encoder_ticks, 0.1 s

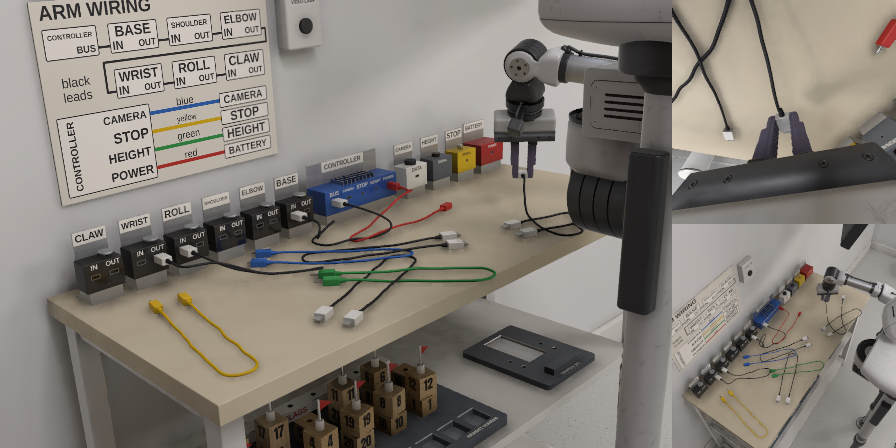R joints 96 99 -78 110 89 -92 66, 624 -336 61, 15 -19 -97, 79 62 0, 17. Torso joints 437. Base. Camera -255 920 460, 72 -63 -31, -67 -74 -6
3138,3175,1157,3296,3066,999,2804,17,437,0,0,2048

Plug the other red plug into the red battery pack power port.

3176,3176,1141,3293,3052,987,2901,0,436,0,0,2048
